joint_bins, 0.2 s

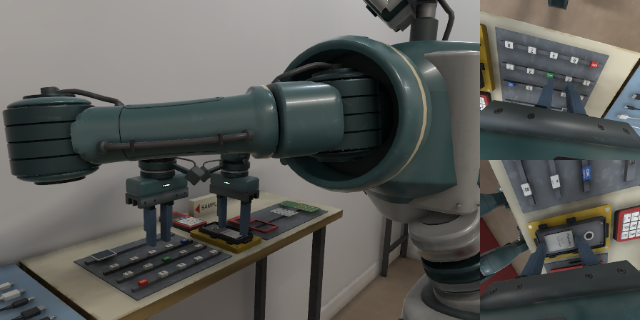R joints 78 16 -90 99 -102 89 -7, 402 3 39, 0 0 -100, 100 1 0, 55. L joints 82 53 -88 115 83 -87 62, 412 209 67, 1 0 -100, 0 100 0, 23. Torso joints 343. Base. Camera -149 642 341, 63 -76 -17, -76 -65 2

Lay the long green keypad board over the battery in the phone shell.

131 136 129 135 131 129 114 128 128 128 128 128 128 128 128 53 128 128 128 128
